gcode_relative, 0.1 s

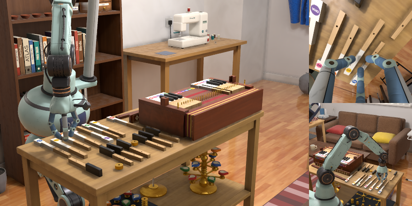R 373 -281 56, 0 0 -100, 0 -100 0, 29, tips 0 -22 147, 20 11 146, -19 12 146. Base. Camera 1543 -1056 602, -66 69 -30, 73 69 -1

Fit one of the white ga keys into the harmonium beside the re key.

G91 G1 X0.2 Y-0.5 Z-1.6 A0.0 B0.0 C0.0 S28.5
